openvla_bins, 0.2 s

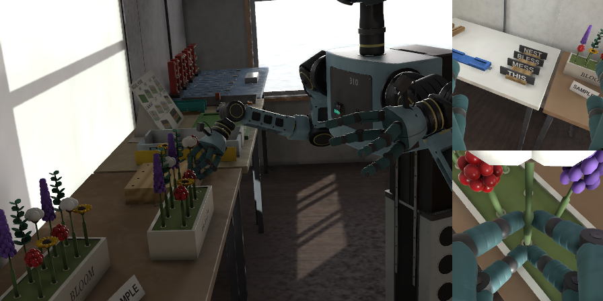R -88 65 1818, -49 83 -27, -68 -17 71, 3, tips 18 -9 130, 19 10 131, -19 5 131, -19 -6 131. L 213 -7 1044, -93 35 -11, -25 -39 89, 112, tips 19 66 131, 19 -66 131, -19 -66 131, -19 66 131. Base. Camera 752, -8 -95 -29

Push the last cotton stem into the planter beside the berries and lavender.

128 130 129 128 128 128 0 128 128 128 128 128 128 128 128 128 128 128 128 128 128 128 128 128 128 255 128 128 128 128 128 128 128 128 128 128 128 128 128 128 128
